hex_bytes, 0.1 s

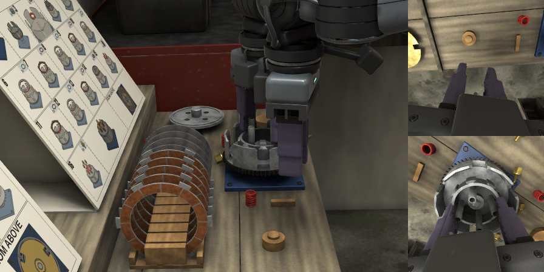R 76 386 922, 0 100 0, -65 0 76, 60. L 97 349 720, 0 100 0, 30 0 95, 29. Base. Camera 468, -2 40 92, 100 5 0

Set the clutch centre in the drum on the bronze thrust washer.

8008008008008008003C9800800800800800800B11800800800
